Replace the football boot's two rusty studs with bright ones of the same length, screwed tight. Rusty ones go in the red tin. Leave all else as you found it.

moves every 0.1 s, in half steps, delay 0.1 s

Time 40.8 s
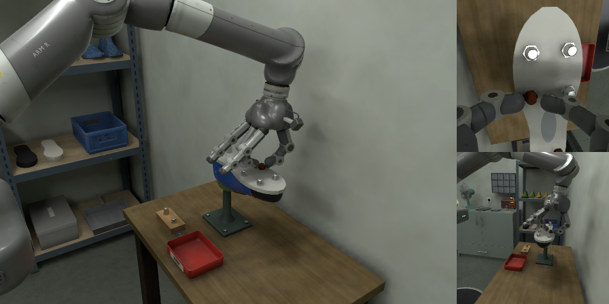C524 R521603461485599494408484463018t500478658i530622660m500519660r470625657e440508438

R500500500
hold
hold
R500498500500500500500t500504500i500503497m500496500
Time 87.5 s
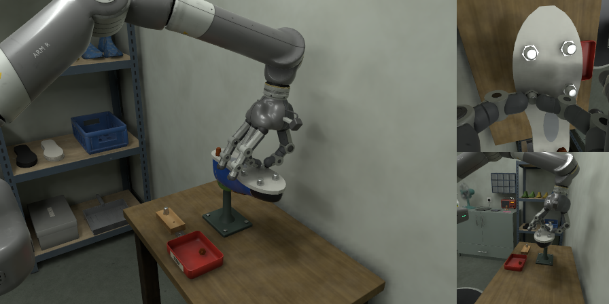C524 R521603461485599492412483456010t500481659i530595677m500515660r470594676e441507437

R498500499502410501500t500495500i500506497m500506500r500506497
R500498500502392501500t500497500i500517491m500504500r500516491
R500500500500390500500t500499499i500520488r500517491
R500500500500392500500i500519487r500516490
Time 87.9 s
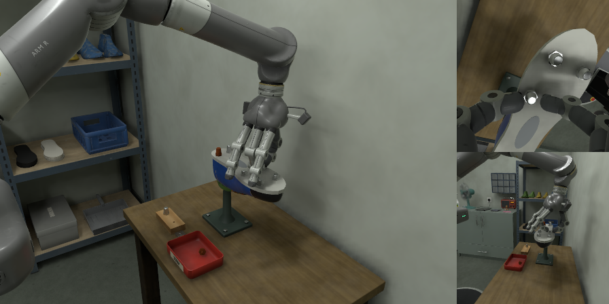C524 R521603461492599485457483411019t500477659i530606671m500520661r470605671e440505435

R498500499500390500500t500501500r500514490
R499498498500390500500i500509493r500512491
R500498500500392500500
R500500500502392501500i500503497r500504497
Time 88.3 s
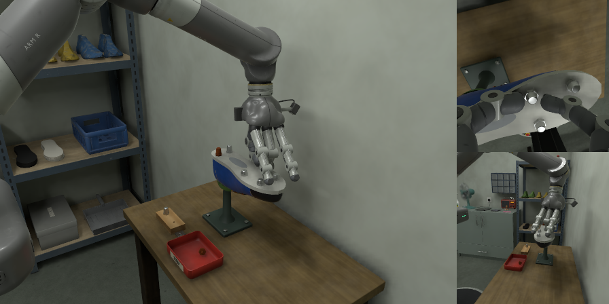C524 R521603461507599485547483413019t500478658i530623659m500520661r470624658e436495428

R498500499502400501500
R499498498501438498500i500503497
Rr500501499
hold
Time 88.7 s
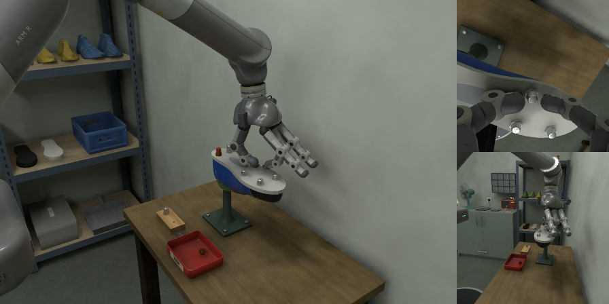C524 R521603461514599491582483446019t500478658i530622660m500520661r470623658e436491423

Rr500502498
Rt500504500i500503497m500495500
Rt500505500m500494500r500502498
Rt500505500
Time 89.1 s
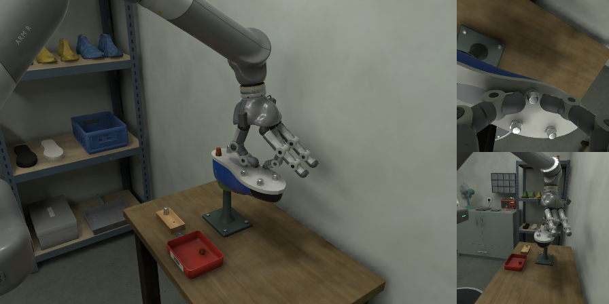C524 R521603461514599491582483445015t500480658i530622660m500518661r470623659e435490422

Rt500504499i500503497m500494499r500502498
Rt500499499m500498499
Rt500505496i500501499m500488493r500500499
Rt500512492i500498501m500478486r500497502
R499500502t500517489i500495504m500473481r500494505
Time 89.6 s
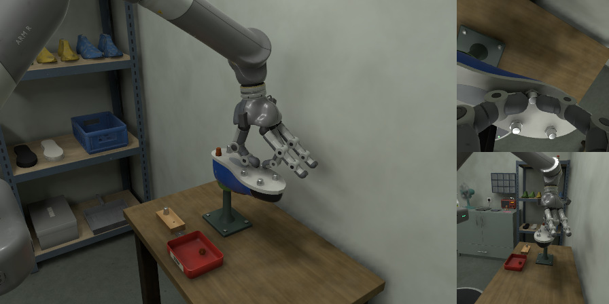C524 R521603461514599491582483445008t500482658i530619662m500514660r470618663e435490422

R499500502500508500500i500494505r500494504
R499500502500544500500t500519488i500495504m500471480r500495503
R500500500500580500500i500496503r500497502
R502502501500598500500r500500499
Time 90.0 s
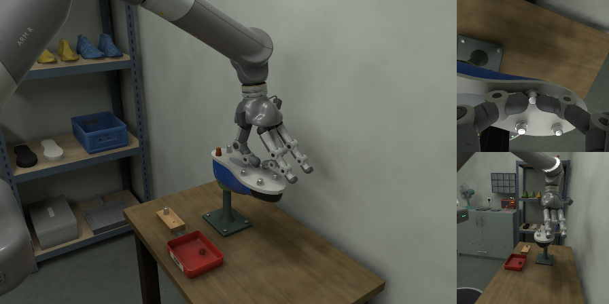C524 R521603461510599487560484422008t500482658i530611668m500514661r470606671e436493426

R502502501500602500500
R502502499498602499500i500498501r500503498
R502502499498602499500e517534521
R501502498498602499500
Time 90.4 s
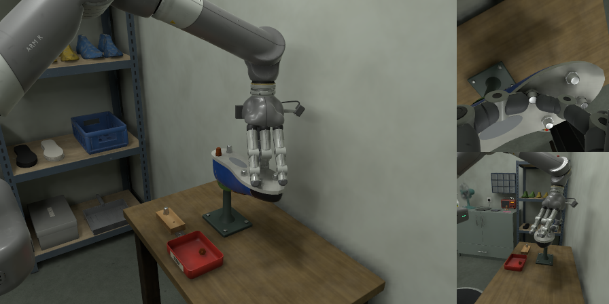C524 R521603462498599484488484402008t500483658i530607670m500514661r470605672e438501433

R501502496500602500500i500497502r500503498
R501502496500600500500i500496502
R501502496498600499500
R499502496498602501500
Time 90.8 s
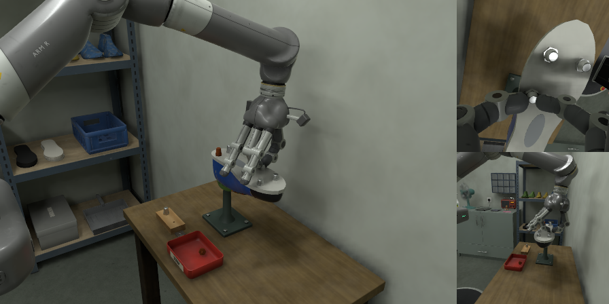C524 R521603462487599490423484439008t500482658i530604673m500514661r470605672e441506436

R499502496499602502500i500496502
R499502496500602500500
R497502495498594499500i500495502
R497502495498558501500
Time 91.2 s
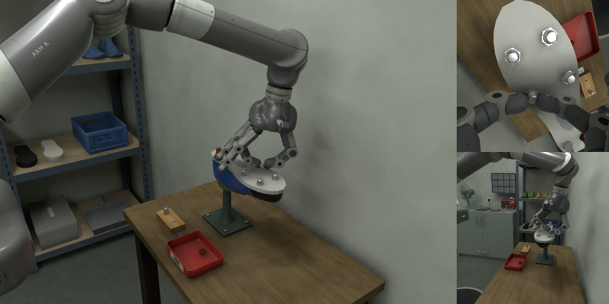C524 R521603462484599502402484509008t500482658i530599674m500514661r470605672e439508438

R497502495499520502500i500497501
Ri500497501
hold
Rt500514491m500477485
Rt500505497i500501500m500492496r500501500
R497502497500500500500t500499500m500501500
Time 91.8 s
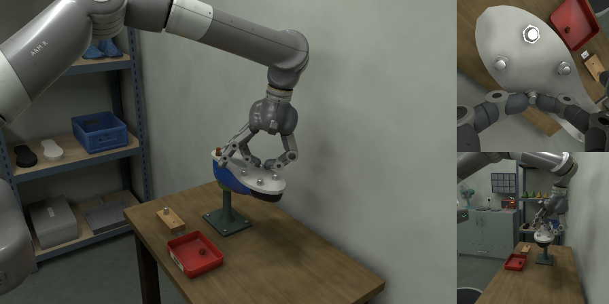C524 R521603462484599503403483518008t500482658i530595676m500513661r470605672e439509439

Rt500498500m500502500e496504505
R497502495500494500500t500497500m500504500r500499500
R499502498500462500500t500496500m500505500r500500501e503508505
R500498500500430500500t500496500i500514492m500505500r500509494
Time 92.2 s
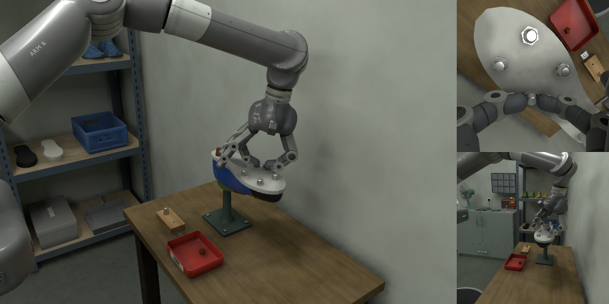C524 R521603462484599503403484517012t500480658i530597676m500515661r470605672e439509439

R499500502500410500500t500498500i500517490r500515489
R500498500500402500500i500519488m500501499r500513490
R501498498500400500500t500501499i500515489r500511491
R500500500500400500500t500501500i500511492r500507494
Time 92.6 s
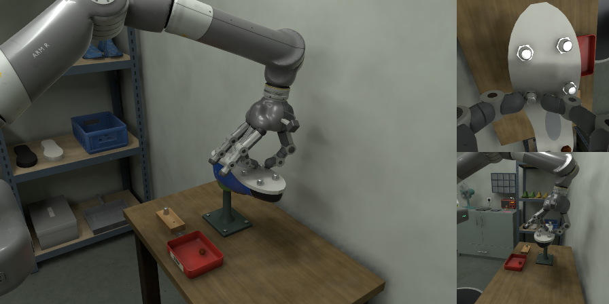C524 R521603461485599493412484456019t500477658i530613666m500520661r470617664e440508438

R499500502500398500500r500505496
R500500500500398500500i500503497
R498500499500400500500
R498500499500400500500i500501499
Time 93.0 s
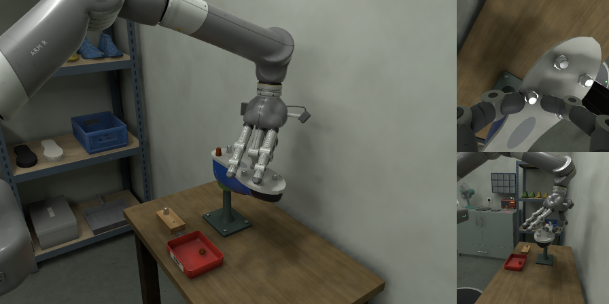C524 R521603461495599484469484406018t500478658i530623658m500519660r470624657e438504436

R498498499500398500500
R500498500500398500500
R500498500502400501500
R498500499502400501500
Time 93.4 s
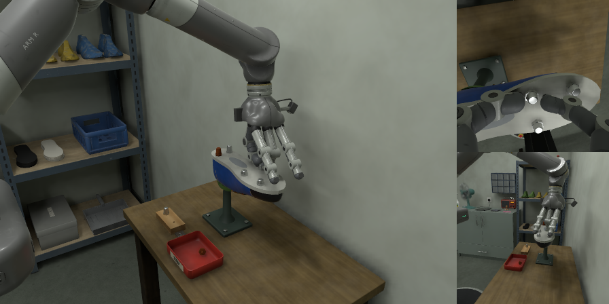C524 R521603461507599485544483412018t500478658i530624657m500520660r470624657e435496430

R499500498500400500500
R498500499500400500500
R500500500502426501500
R501498498502468501500
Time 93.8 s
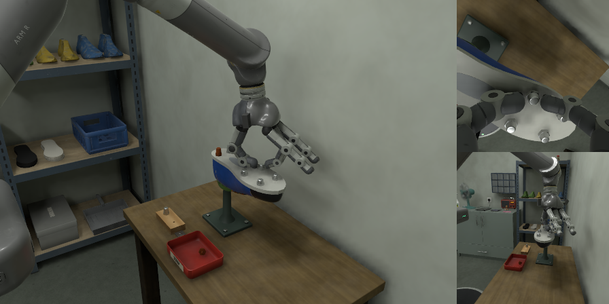C524 R521603462515599494594484469018t500478658i530624657m500520660r470624657e435489421

hold
hold
Rt500501500m500499500
Rt500505500m500495500
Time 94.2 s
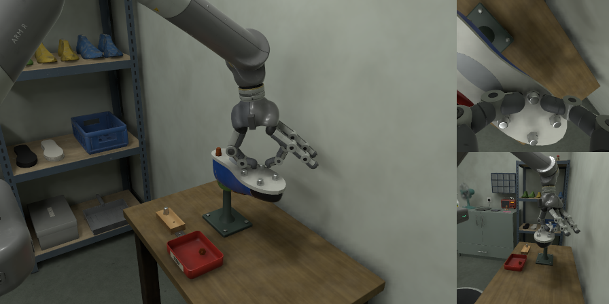C524 R521603461516599497597484482018t500478658i530624657m500519660r470624657e436488418

R500500500501502498500
Rt500505500m500495500
Rt500504500m500498500
Rt500499500m500499500
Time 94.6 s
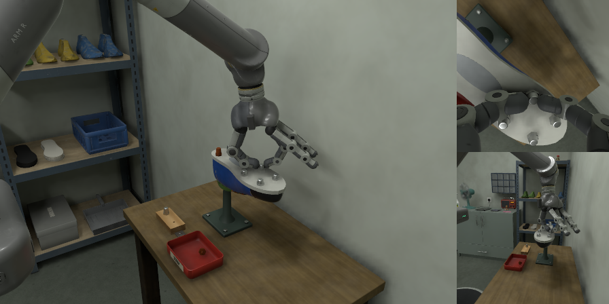C524 R521603461517599497597483481009t500483659i530624657m500516661r470624657e435488418

Rt500505496i500497503m500489494r500497503
Rt500511492i500493506m500478486r500493506
R500502500500508500500t500517488i500493506m500472480r500493506
R500502500500546500500i500492506m500473481r500492506
R500502500499586502500t500518489i500492506m500471481r500492506
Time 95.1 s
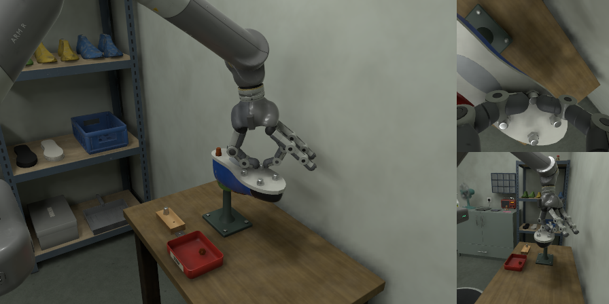C524 R521603461516599496595484474008t500483658i530618663m500515660r470618663e435489420

R500502500498604499500i500492506r500492506
R500502500498610499500t500518488i500492505r500492505
R501504498500610500500i500492505m500471480r500492505
R501504498500610500500i500493504
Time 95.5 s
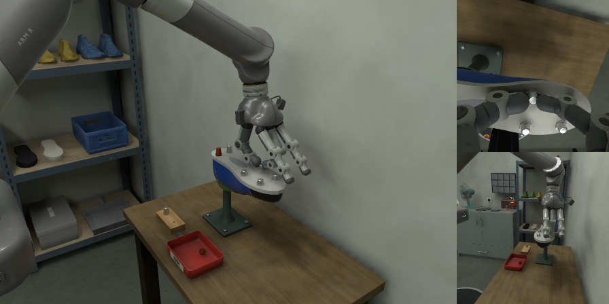C524 R521603462508599486549484414008t500483658i530608670m500514661r470608670e435497430

R501504498498610499500i500493504r500494504
R501504498498610499500
R499504498498608499500i500495502r500497501
R499504496500610500500r500500499
